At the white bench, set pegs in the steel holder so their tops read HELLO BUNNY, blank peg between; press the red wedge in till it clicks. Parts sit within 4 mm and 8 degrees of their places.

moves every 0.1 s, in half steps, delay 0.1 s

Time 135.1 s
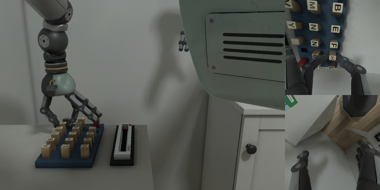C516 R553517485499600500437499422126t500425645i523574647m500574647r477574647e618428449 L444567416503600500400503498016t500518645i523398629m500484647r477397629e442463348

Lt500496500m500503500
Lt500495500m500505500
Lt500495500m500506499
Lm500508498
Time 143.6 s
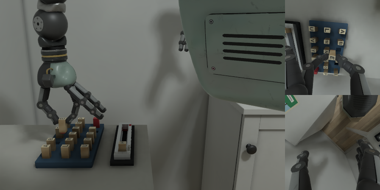C516 R553517485499600500437499422126t500425645i523574647m500574647r477574647e618429449 L453556396504600499400504499014t500516645i523398630m500484647r477397629e433455331

L597498476
L599502475497500497500
L598502474
L588502476
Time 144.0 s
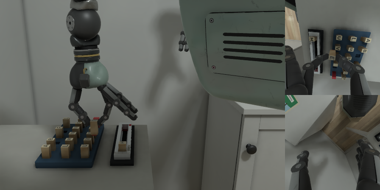C516 R553517485499600500437499422126t500425645i523574647m500574647r477574647e618428450 L476556391506600497400506498014t500516645i523398630m500484647r477397629e435456336

L577502480499500497500
L555502485
L535500490
L516498494498500499500
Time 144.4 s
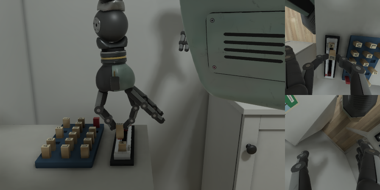C516 R553517485499600500437499422126t500425645i523574647m500574647r477574647e617428450 L489556388507600496400507498014t500516645i523398630m500484647r477397629e438458341

hold
hold
hold
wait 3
L499510497e503500503
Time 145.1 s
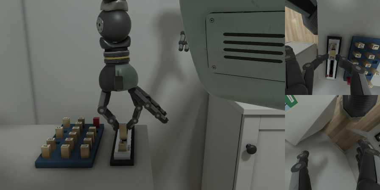C516 R553517485499600500437499422126t500425645i523574647m500574647r477574647e618428449 L490556388507600495400507498014t500516645i523398630m500484647r477397629e438458342

L499520497
L499532497499500502500
L500536496
L501532494
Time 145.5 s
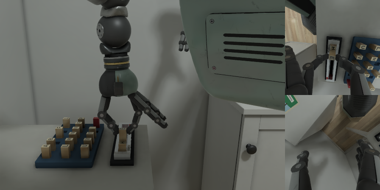C516 R553517485499600500437499422126t500425645i523574647m500574647r477574647e618428449 L490561388507600495400506498014t500516645i523398630m500484647r477397629e439460343

L501524494
L500512496
L500506496
hold
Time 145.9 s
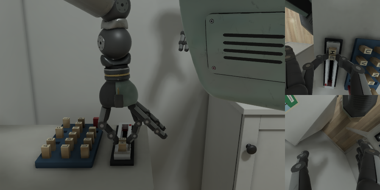C516 R553517485499600500437500422126t500425645i523574647m500574647r477574647e618428449 L489566387506600495400506498014t500516645i523398630m500484647r477397629e439463344

hold
hold
Lt500501500i500499499m500501500
Lt500501500i500499500m500501500
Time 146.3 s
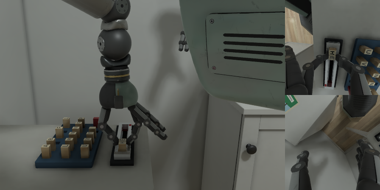C516 R553517485499600500437499422126t500425645i523574647m500574647r477574647e618428449 L489566387506600495400506498014t500516645i523398630m500484647r477397629e439464344

Lm500499500
hold
Lt500501500i500500501m500499500
Li500502502m500499500
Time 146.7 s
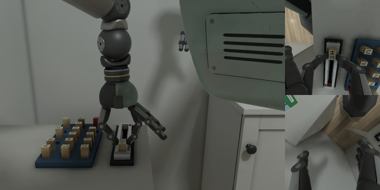C516 R553517485499600500437499422126t500425645i523574647m500574647r477574647e618428449 L489566387506600495400506498017t500517645i523398630m500482648r477397629e439464344

Lt500505500i500502502m500495500
L502496496i500500499m500496499
L502486496m500498499
L495472496502500501500
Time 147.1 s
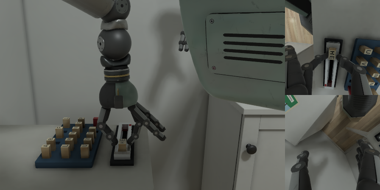C516 R553517485499600500437499422126t500425645i523574647m500574647r477574647e618428449 L489566387506600495400506498023t500520645i523401633m500479647r477397629e439463344

L471466491
L441468484502500501500
L412478480504500502500
L399492476504500502500i500496496e462486428
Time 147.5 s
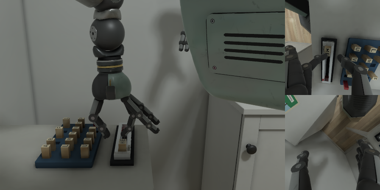C516 R554517485499600500437499422126t500425645i523574647m500574647r477574647e618428449 L481560385506600496400505498025t500522645i523402633m500479647r477397629e433458334

L396500477504500502500e469492433
L403506478504500502500e476496441
L431522482i500493494
L459536488501500503500
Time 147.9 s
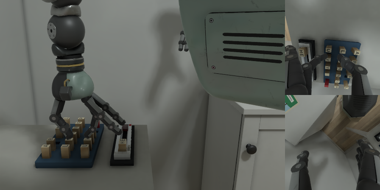C516 R553517485499600500437499422126t500425645i523574647m500574647r477574647e618428449 L462560381505600499400505498025t500522645i523402633m500479647r477397629e428457323

L485534495501500503500i500496496
L496524498
L501512498
L502504496502500501500i500497497
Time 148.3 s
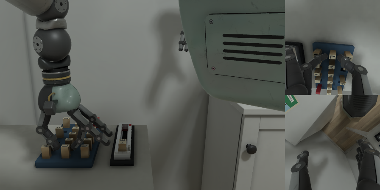C516 R553517485499600500437499422126t500425645i523574647m500574647r477574647e618429449 L456567380504600499400504499025t500522645i523400632m500479647r477397629e427461321

Li500496496
Li500496496
Li500496496
Li500496496
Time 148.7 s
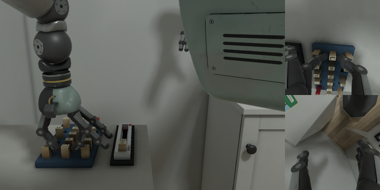C516 R553517485499600500437499422126t500425645i523574647m500574647r477574647e618429449 L457567380504600500400504499025t500522645i523401633m500479647r477397629e427461321

Li500496496
hold
Lt500494500i500495495m500506500
hold
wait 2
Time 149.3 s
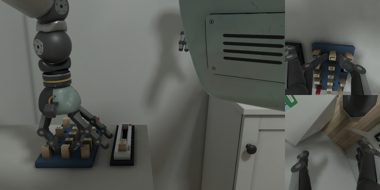C516 R553517485499600500437499422126t500425645i523574647m500574647r477574647e618429449 L457567380504600500400504499017t500518645i523401632m500484647r477397629e427461321

Lt500498499m500503499
Lt500497499m500504499
Lt500496498m500506498
Lm500507498
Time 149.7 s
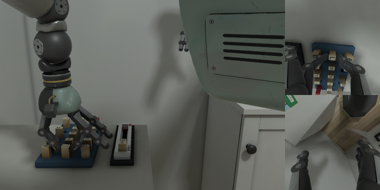C516 R553517485499600500437499422126t500425645i523574647m500574647r477574647e618429449 L457567380504600500400504499015t500517645i523401632m500484647r477397629e427461321

Lt500496498m500508498
Lt500496498m500509498
hold
hold
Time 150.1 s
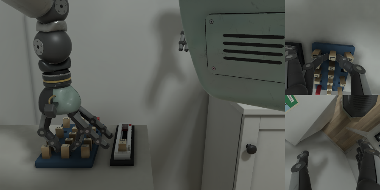C516 R553517485499600500437499422126t500425645i523574647m500574647r477574647e618429449 L457567380504600500400504499014t500517645i523401632m500485647r477397629e427461321

L499486497
L501472498
L508454501498500499500
L522442505
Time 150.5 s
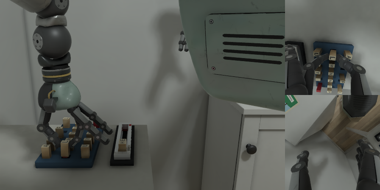C516 R553517485499600500437499422126t500425645i523574647m500574647r477574647e618429449 L457564380504600500400504499014t500517645i523401632m500485647r477397629e427460320

L552454515498500499500
L581478524497500497500
L595494528e533500572
L594500530496500498500e535502573
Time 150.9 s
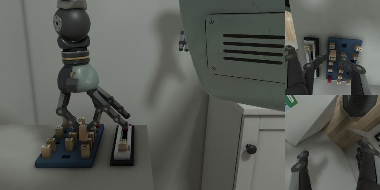C516 R553517485499600500437500422126t500425645i523574647m500574647r477574647e618429449 L470556385505600498400505498014t500517645i523401632m500485647r477397629e430456326

L587502526e534506566
L574502521499500497500e532508554
L553502513
L533500509
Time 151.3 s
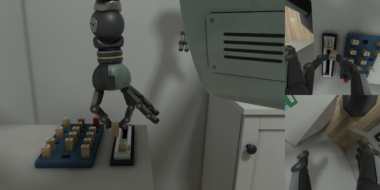C516 R553517485499600500437499422126t500425645i523574647m500574647r477574647e617428449 L488557391506600496400506498014t500517645i523401632m500485647r477397629e439457342

L516500503501500498500
hold
hold
hold
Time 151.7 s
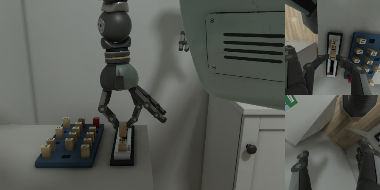C516 R553517485499600500437500422126t500425645i523574647m500574647r477574647e617428449 L490557391507600496400507498014t500517645i523401632m500485647r477397629e440457343

hold
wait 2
L499506497499500497500
L499518497
L499530497499500497500
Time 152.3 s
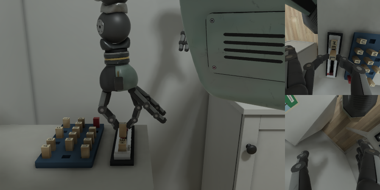C516 R553517485499600500437499422126t500425645i523574647m500574647r477574647e618428449 L490559391508600495400508498014t500517645i523401632m500485647r477397629e439459343

L502538496
L501534494
L501522494
L501512494
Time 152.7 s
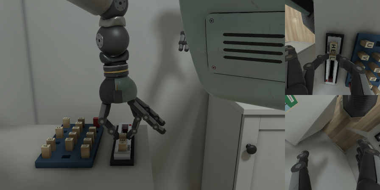C516 R553517485499600500437499422126t500425645i523574647m500574647r477574647e618428449 L490566391509599495400509498014t500517645i523401632m500485647r477397629e439464344

L500506496
hold
hold
hold
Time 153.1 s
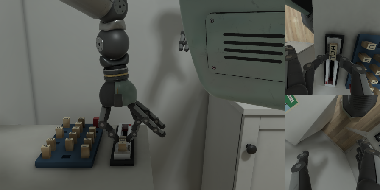C516 R553517485499600500437499422126t500425645i523574647m500574647r477574647e618428449 L490567391509599495400509498014t500517645i523401632m500485647r477397629e439464344

Lt500499500i500497498m500500499
Lt500501500i500499500m500501500
Lm500499500
Lt500501500i500501501
Lt500501500m500499500
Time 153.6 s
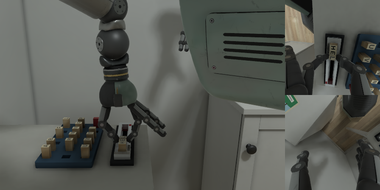C516 R553517485499600500437499422126t500425645i523574647m500574647r477574647e618428449 L490566391509599495400509498017t500518645i523400632m500484648r477397629e439464344

Lt500501500
Lt500505500m500495500
L502496496i500498498m500495499
L502484496t500503500i500497498m500496499
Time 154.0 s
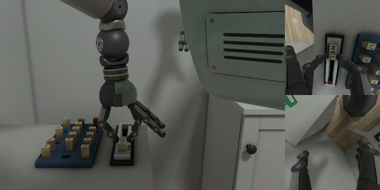C516 R553517485499600500437499422126t500425645i523574647m500574647r477574647e618428449 L490566391509599495400509498021t500520645i523401632m500482648r477397629e439464344

L496472500
L475466517501500503500i500497497
L453468536
L433478551502500501500m500501500e504478500
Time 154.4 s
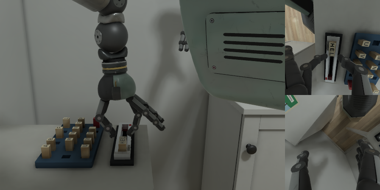C516 R553517485499600500437500422126t500425645i523574647m500574647r477574647e618428449 L486561393508600496400508498026t500522645i523399630m500479647r477397629e439460343

L419492558504500502500
L415498562503500503500
L415498562
L416498563503500503500
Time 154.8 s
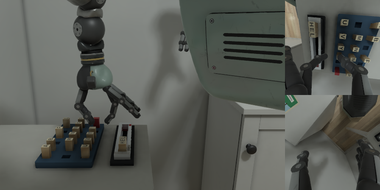C516 R553517485499600500437500422126t500425645i523574647m500574647r477574647e618428449 L471559405507600497400507499025t500522645i523398629m500480647r477397629e440458344

L417498561
L417500561503500503500
L422506555505500504500
L444522541
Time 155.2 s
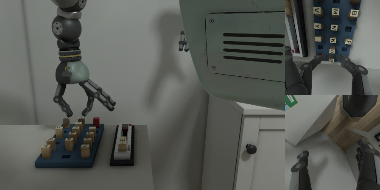C516 R553517485499600500437500422126t500425645i523574647m500574647r477574647e618428449 L451559420506600498400506499025t500522645i523398629m500480647r477397629e447461353

L468536523503500503500
L488534508
L496524498e507512508
L499512497
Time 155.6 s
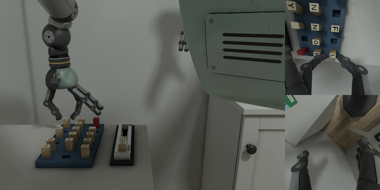C516 R553517485499600500437499422126t500425645i523574647m500574647r477574647e618429449 L444566425504600499400504499025t500522645i523398629m500480647r477397629e450466356

hold
hold
hold
hold
Lt500494500i500499499m500506500
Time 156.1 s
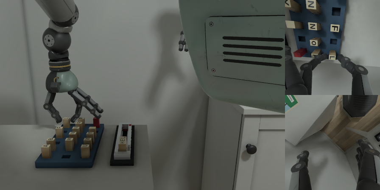C516 R553517485499600500437499422126t500425645i523574647m500574647r477574647e618429449 L444567425504600499400504499025t500522645i523398629m500480647r477397629e450466357

L502498496
Lm500505500
hold
Lt500497500
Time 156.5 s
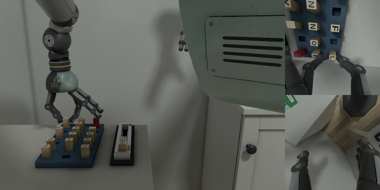C516 R553517485499600500437499422126t500425645i523574647m500574647r477574647e618429449 L444567425504600499400504499016t500517645i523397628m500484647r477397629e450466356

Lt500496500m500503499
Lt500495499m500505498
Lt500495499m500506498
Lt500495498m500507497
Lm500508497
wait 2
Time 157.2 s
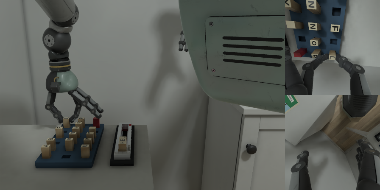C516 R553517485499600500437499422126t500425645i523574647m500574647r477574647e618429449 L444567425504600499400504499014t500516645i523397628m500484647r477397629e450466356

L502484496
L502468495
L515448487498500499500
L533438476
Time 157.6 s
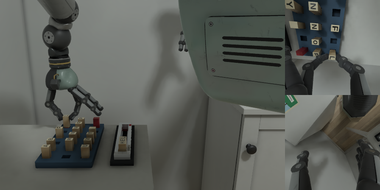C516 R553517485499600500437499422126t500425645i523574647m500574647r477574647e618429449 L445563425504600499400504499014t500516645i523397628m500484647r477397629e449462355

L561454458498500499500
L581482442499500497500
L591496436497500497500
L592500434e482496481
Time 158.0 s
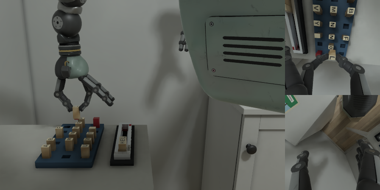C516 R553517485499600500437499422126t500425645i523574647m500574647r477574647e618429449 L459556416505600498400505499014t500516645i523397628m500484647r477397629e443457348

L593502435497500497500e490498489
L594502437
L588504441497500497500
L578502445
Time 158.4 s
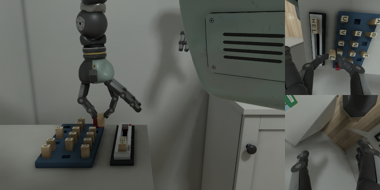C516 R553517485499600500437499422126t500425645i523574647m500574647r477574647e618429449 L476556404506600497400506499014t500516645i523397628m500484647r477397629e441456345

L558500458
L537500473499500497500
L517500486
hold
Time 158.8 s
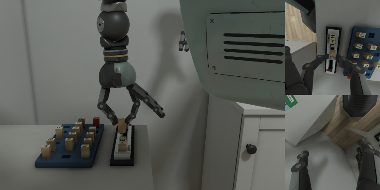C516 R553517485499600500437499422126t500425645i523574647m500574647r477574647e617428449 L489556396507600496400507499014t500516645i523397628m500484647r477397629e441458345

hold
hold
hold
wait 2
L499508497500500504500
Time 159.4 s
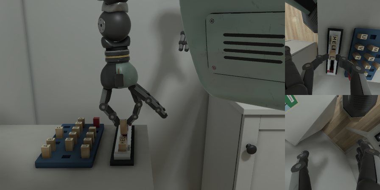C516 R553517485499600500437499422126t500425645i523574647m500574647r477574647e618428449 L490557395508600495400508499014t500516645i523397628m500484647r477397629e441458346

L499520497499500508500
L502532496499500506500
L502538496
L501532494e507514510
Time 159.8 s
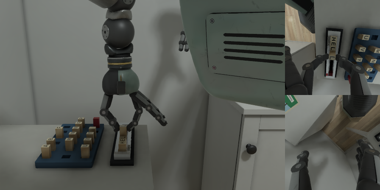C516 R554517485499600500437499422126t500425645i523574647m500574647r477574647e618428449 L490562395504600495400504499014t500516645i523397628m500484647r477397629e443460348

L499522493e506510507
L501512494
L500506496
hold
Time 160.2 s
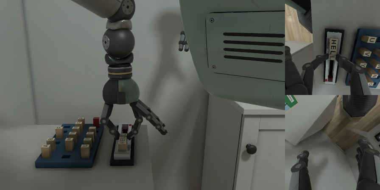C516 R553517485499600500437499422126t500425645i523574647m500574647r477574647e618428450 L490567394504600495400504499014t500516645i523397628m500484647r477397629e443463349

L499500497
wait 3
Lt500501500m500501500
Lt500499500m500501500
Lt500501500m500499500
hold
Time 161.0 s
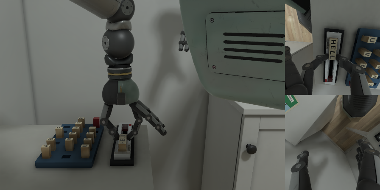C516 R553517485499600500437499422126t500425645i523574647m500574647r477574647e618428450 L490567394504600495400504499016t500517645i523397628m500484647r477397629e443463349

Lt500501500m500499500
Lt500501500m500499500
Lt500505500m500495500
L501496498m500496500
L502486496i500501501m500498499
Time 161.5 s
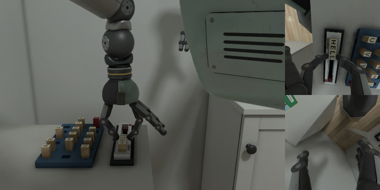C516 R553517485499600500437499422126t500425645i523574647m500574647r477574647e618428450 L489567394504600495400504499021t500519646i523397628m500481647r477397629e443463349

L496474498
L480466511502500501500
L458464525
L436474539502500501500
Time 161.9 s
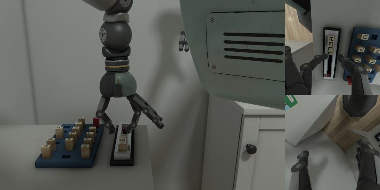C516 R553517485499600500437499422126t500425645i523574647m500574647r477574647e618428450 L487561396503600496400503499025t500522646i523397629m500480646r477397629e442460348

L423490548
L414498553504500500500
L416498554e507496508
L420502549
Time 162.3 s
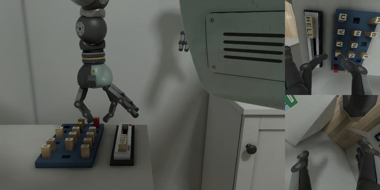C516 R553517485499600500437499422126t500425645i523574647m500574647r477574647e617428450 L470559407504600497400504499025t500522646i523398629m500480646r477397629e441459346

L429506545504500502500
L452522529
L474536514
L490534502502500501500
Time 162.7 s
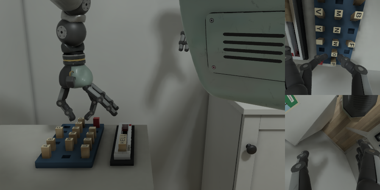C516 R553517485499600500437499422126t500425645i523574647m500574647r477574647e618428449 L456564416504600498400504499025t500522646i523398629m500480646r477397629e444462350

L498524499
hold
L502502496
hold
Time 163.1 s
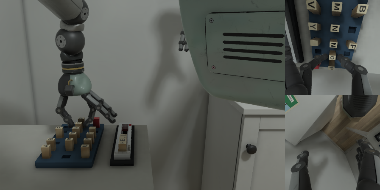C516 R553517485499600500437500422126t500425645i523574647m500574647r477574647e618428449 L456567416504600499400504499025t500522646i523398629m500480646r477397629e444464350

hold
hold
Lt500494499i500499499m500506500
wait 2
Lt500497500
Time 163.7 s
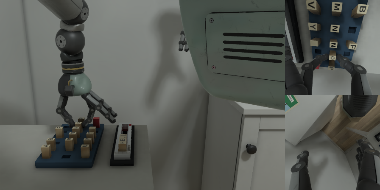C516 R553517485499600500437499422126t500425645i523574647m500574647r477574647e618428449 L456567416503600499400503499017t500518645i523397628m500484646r477397629e444464350

Lt500497500m500502500
Lt500496500m500503500
Lt500495500m500504500
Lt500494499m500506499
Lm500507499
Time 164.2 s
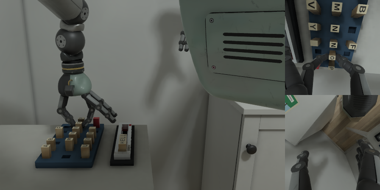C516 R553517485499600500437499422126t500425645i523574647m500574647r477574647e618428449 L456567416503600499400503499015t500516646i523397628m500484648r477397629e444464350

Lt500496498m500509498
hold
hold
L502486496
L503470497
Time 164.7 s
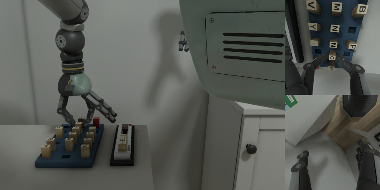C516 R553517485499600500437499422126t500425645i523574647m500574647r477574647e618428449 L456567416503600499400503499014t500516645i523397628m500485648r477397629e444464350

L512450492
L525440483498500499500
L554454468496500498500
L580478455e497484492
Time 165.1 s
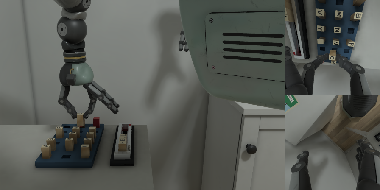C516 R553517485499600500437499422126t500425645i523574647m500574647r477574647e618428449 L458558415504600499400504499014t500516645i523397628m500485648r477397629e443458348

L591496449497500497500e499496497
L590500451e503502503
L585504453496500498500
L574502459
